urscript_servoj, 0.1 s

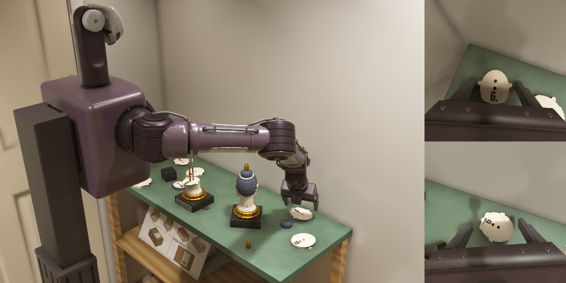R joints 86 39 -123 73 -25 0 -76, 655 -229 48, 45 21 -87, 42 -91 0, 94. L joints 77 51 -122 54 -24 2 -60, 635 515 16, 48 13 -87, 27 -96 0, 84. Torso joints 786. Base. Camera -513 -1117 948, 60 69 -41, 75 -66 -3
servoj([1.4989, 0.6762, -2.1523, 1.2737, -0.4360, -0.0073, -1.3221]) # right
rq_move(37) # right
servoj([1.3519, 0.8956, -2.1223, 0.9413, -0.4132, 0.0302, -1.0389]) # left
rq_move(59) # left
set_torso([0.786])
set_base([0.000, 0.000, 0.0000])

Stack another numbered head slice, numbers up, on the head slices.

rq_move(76) # left
set_base([0.000, 0.000, -0.0004])
